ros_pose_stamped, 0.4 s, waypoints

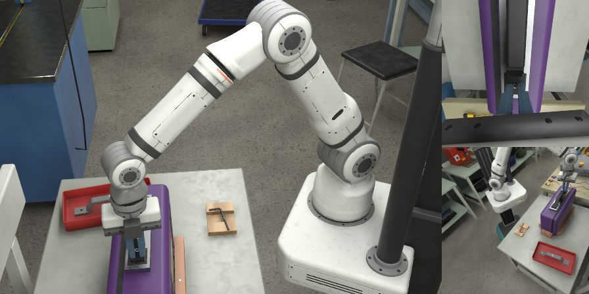R 404 397 974, 0 0 -100, -83 -56 0, 8. Base. Camera -68 1035 1793, 32 -74 -59, -92 -39 -2
pose: {position: {x: 0.4045, y: 0.3969, z: 0.9737}, orientation: {x: 0.885, y: -0.466, z: 0.000, w: 0.000}}
gripper: {position: 0.0083}
base: {forward: 0.0000, left: 0.0000, turn_left: 0.000}

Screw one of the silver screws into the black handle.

pose: {position: {x: 0.4103, y: 0.3973, z: 0.9734}, orientation: {x: 0.567, y: -0.824, z: 0.000, w: 0.000}}
gripper: {position: 0.0000}
base: {forward: 0.0010, left: 0.0000, turn_left: -0.001}
